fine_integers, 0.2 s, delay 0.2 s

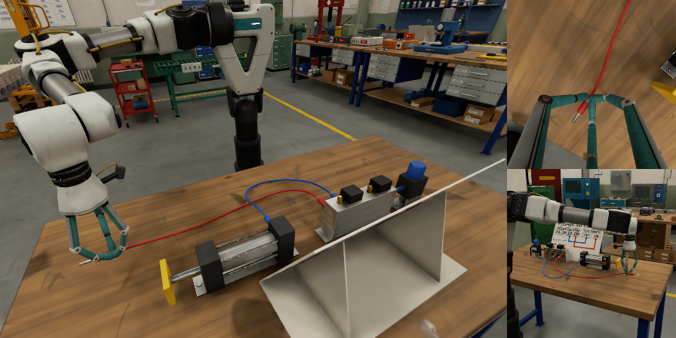R 508 -497 59, 0 0 -100, 98 18 0, 1, tips 0 -12 198, 2 2 199, -3 3 196. Base. Camera 962 -310 496, -80 27 -53, 35 94 -4
50753,-49697,5863,20125,24068,13,65,0,-1236,19839,238,177,19876,-338,347,19629,0,0,0

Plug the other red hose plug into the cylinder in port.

49865,-44024,7593,14403,27898,-29,4924,0,1987,18429,-3469,-2028,17462,2880,-1661,17713,-3,11,2
